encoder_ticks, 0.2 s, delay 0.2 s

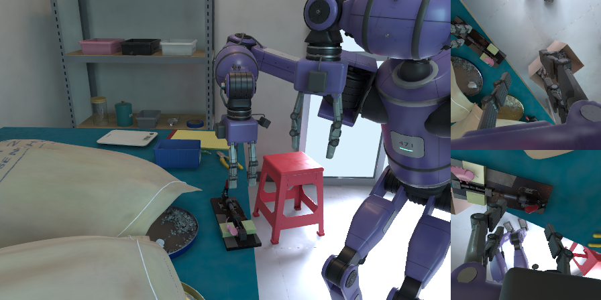R joints 127 108 -91 130 100 -80 80, 460 -301 107, 0 0 -100, -52 -86 0, 79. L joints 150 52 -80 103 -62 93 -71, 499 -52 282, 0 0 -100, -41 91 0, 60. Torso joints 271. Camera 1102 302 528, -65 -66 -37, -72 70 1
3489,3275,1016,3533,3184,1137,2962,79,3754,2638,1133,3221,1341,3111,1240,60,271

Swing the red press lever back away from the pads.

3468,3361,1017,3547,3185,1141,2886,30,3738,2664,1099,3243,1321,3078,1412,8,271
